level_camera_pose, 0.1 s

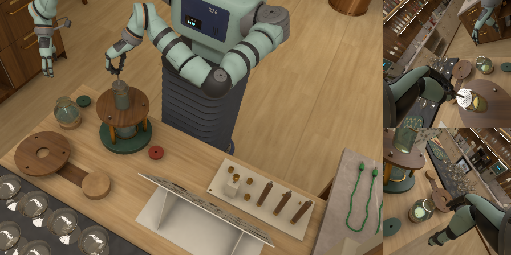R -447 883 938, 0 100 0, 3 0 -100, 75, tips 13 -4 104, 18 83 106, 3 83 105. L -181 762 817, 0 100 0, 85 0 53, 6, tips 13 -30 105, 18 -48 106, 5 -50 106. Base. Camera 1115, 6 79 61, 100 -8 0
R388721484500600500503500400075t500500500i500500500m500500500 L455690454500600500585500553006t500500500i500500500m500500500 B500500500

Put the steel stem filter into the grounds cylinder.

L455691454500600501585499553000t500491497i499503499m500506497
